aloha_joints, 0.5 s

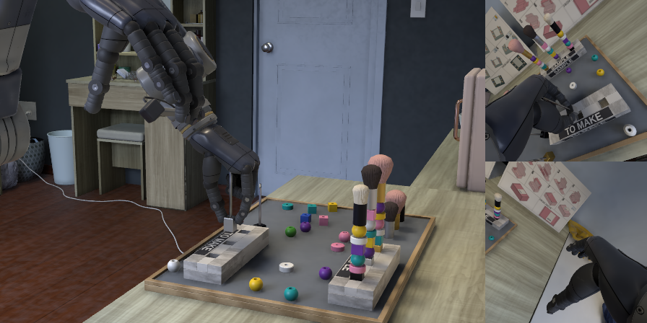R joints 0 28 12 119 2 -111 -12, 460 -245 1098, 0 0 -100, 100 0 0, 96, tips 15 -12 123, 21 106 124, 4 106 125, -13 107 122, -28 104 102. L joints 48 39 -112 103 0 -76 75, 420 77 885, 0 1 -100, -100 -4 0, 3, tips 15 -35 124, 16 -60 125, 6 -45 63, -10 -43 56, -22 -41 51. Torso joints 698. Base. Camera 822 -856 1198, -37 90 -22, 92 38 1
[0.839, 0.687, -1.949, 1.806, 0.004, -1.320, 1.305, 0.03, 0.015, -0.035, 0.124, 0.016, -0.060, 0.125, 0.006, -0.045, 0.063, -0.010, -0.043, 0.056, -0.022, -0.041, 0.051, -0.002, 0.493, 0.216, 2.082, 0.032, -1.932, -0.202, 1.00, 0.015, -0.012, 0.123, 0.021, 0.106, 0.124, 0.004, 0.106, 0.125, -0.013, 0.107, 0.122, -0.028, 0.104, 0.102, 0.698, 0.000, 0.000, 0.000]

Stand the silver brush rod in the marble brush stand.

[0.850, 0.677, -1.971, 1.784, -0.012, -1.293, 1.315, 0.00, 0.016, -0.048, 0.120, 0.018, -0.047, 0.121, 0.006, -0.045, 0.063, -0.011, -0.042, 0.057, -0.021, -0.041, 0.051, -0.002, 0.493, 0.216, 2.082, 0.032, -1.932, -0.201, 1.00, 0.015, -0.012, 0.123, 0.021, 0.106, 0.124, 0.004, 0.106, 0.125, -0.013, 0.107, 0.122, -0.028, 0.104, 0.102, 0.698, 0.000, 0.000, 0.000]
